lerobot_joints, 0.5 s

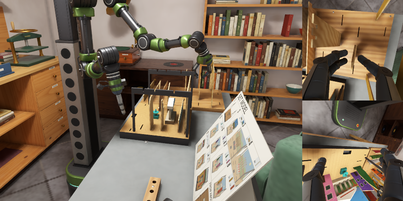R joints 48 -7 125 7 -106 -151, 315 -379 126, -1 56 -83, -35 77 53, 126, tips 0 -75 145, 12 74 146, -12 74 146. L joints -24 40 63 -26 -78 -161, 681 36 149, -14 27 -95, 99 4 -13, 23, tips 0 21 145, 12 -20 147, -12 -19 147. Torso joints 658. Base. Camera 670 -1340 529, -20 91 -38, 98 21 0
{"right_j1.pos": 47.6, "right_j2.pos": -7.3, "right_j3.pos": 125.5, "right_j4.pos": 7.2, "right_j5.pos": -106.5, "right_j6.pos": -151.4, "right_grip.pos": 100, "right_thumb_x.pos": 0.0, "right_thumb_y.pos": -75.2, "right_thumb_z.pos": 145.2, "right_index_x.pos": 11.5, "right_index_y.pos": 73.9, "right_index_z.pos": 146.4, "right_middle_x.pos": -11.5, "right_middle_y.pos": 73.8, "right_middle_z.pos": 146.5, "left_j1.pos": -23.8, "left_j2.pos": 39.7, "left_j3.pos": 63.1, "left_j4.pos": -26.0, "left_j5.pos": -78.2, "left_j6.pos": -160.6, "left_grip.pos": 19, "left_thumb_x.pos": 0.0, "left_thumb_y.pos": 20.7, "left_thumb_z.pos": 145.4, "left_index_x.pos": 11.5, "left_index_y.pos": -20.0, "left_index_z.pos": 146.6, "left_middle_x.pos": -11.5, "left_middle_y.pos": -19.5, "left_middle_z.pos": 146.7, "t1.pos": 657.7, "forward.pos": 0.0, "left.pos": 0.0, "turn_left.pos": 0.0}

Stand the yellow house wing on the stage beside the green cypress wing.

{"right_j1.pos": 47.6, "right_j2.pos": -7.3, "right_j3.pos": 125.5, "right_j4.pos": 7.2, "right_j5.pos": -106.5, "right_j6.pos": -151.4, "right_grip.pos": 100, "right_thumb_x.pos": 0.0, "right_thumb_y.pos": -75.2, "right_thumb_z.pos": 145.3, "right_index_x.pos": 11.5, "right_index_y.pos": 73.9, "right_index_z.pos": 146.5, "right_middle_x.pos": -11.5, "right_middle_y.pos": 73.6, "right_middle_z.pos": 146.5, "left_j1.pos": -23.7, "left_j2.pos": 39.7, "left_j3.pos": 63.1, "left_j4.pos": -26.0, "left_j5.pos": -78.0, "left_j6.pos": -160.6, "left_grip.pos": 6, "left_thumb_x.pos": 0.0, "left_thumb_y.pos": 11.8, "left_thumb_z.pos": 145.4, "left_index_x.pos": 11.5, "left_index_y.pos": -11.3, "left_index_z.pos": 146.7, "left_middle_x.pos": -11.5, "left_middle_y.pos": -10.8, "left_middle_z.pos": 146.8, "t1.pos": 657.7, "forward.pos": 0.0, "left.pos": 0.1, "turn_left.pos": 0.0}
